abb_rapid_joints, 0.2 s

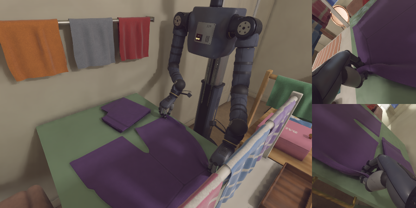R joints 3 7 -53 95 -26 -69 59, 399 15 815, 4 0 -100, 100 0 4, 0, tips 16 45 121, 20 60 125, 4 59 124, -12 56 122, -28 58 109. L joints 7 12 24 78 23 -53 -25, 516 440 816, 4 1 -100, -99 -11 -4, 0, tips 16 -45 121, 21 -60 125, 4 -59 124, -12 -55 122, -27 -57 109. Torso joints 844. Base. Camera 1021 620 1441, -56 -64 -53, -77 64 3
T_ROB_R: MoveAbsJ [3.3,7.0,-53.2,95.5,-25.7,-69.3,58.9], vmax, fine, tool0;
T_ROB_R: g_MoveTo 0.0;
T_ROB_R: Set_thumb [15.6,45.4,120.7];
T_ROB_R: Set_index [20.1,60.4,124.9];
T_ROB_R: Set_middle [3.5,59.0,124.1];
T_ROB_R: Set_ring [-12.3,56.3,121.9];
T_ROB_R: Set_little [-27.9,57.8,109.4];
T_ROB_L: MoveAbsJ [6.9,12.3,24.5,78.3,23.4,-53.3,-24.7], vmax, fine, tool0;
T_ROB_L: g_MoveTo 0.0;
T_ROB_L: Set_thumb [16.3,-44.5,120.9];
T_ROB_L: Set_index [21.0,-59.5,124.8];
T_ROB_L: Set_middle [4.3,-59.1,124.5];
T_ROB_L: Set_ring [-12.2,-55.4,121.7];
T_ROB_L: Set_little [-27.3,-57.2,109.3];
Set_torso [844.2];
Set_base [0.0,0.0,0.0];

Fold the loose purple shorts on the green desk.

T_ROB_R: MoveAbsJ [3.3,7.0,-53.2,95.3,-25.6,-69.3,58.9], vmax, fine, tool0;
T_ROB_R: Set_thumb [19.7,70.5,106.7];
T_ROB_R: Set_index [20.0,41.0,117.2];
T_ROB_R: Set_middle [4.4,50.5,120.9];
T_ROB_R: Set_ring [-12.3,55.1,121.9];
T_ROB_R: Set_little [-27.9,57.3,109.4];
T_ROB_L: MoveAbsJ [7.0,12.3,24.5,78.0,23.3,-53.3,-24.7], vmax, fine, tool0;
T_ROB_L: Set_thumb [19.8,-70.0,106.9];
T_ROB_L: Set_index [20.0,-40.6,117.1];
T_ROB_L: Set_middle [4.3,-49.2,120.4];
T_ROB_L: Set_ring [-12.2,-54.4,121.7];
T_ROB_L: Set_little [-27.4,-56.3,109.4];
